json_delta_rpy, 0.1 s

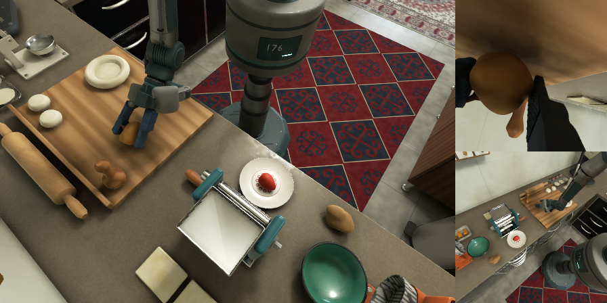R 499 -463 57, 69 -40 -60, 53 85 4, 61. Camera 864 -266 645, -47 7 -88, 10 100 3

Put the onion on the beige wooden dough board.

{"arm": {"position": {"x": -0.1, "y": 0.3, "z": -2.3}, "grip": 0.39}}
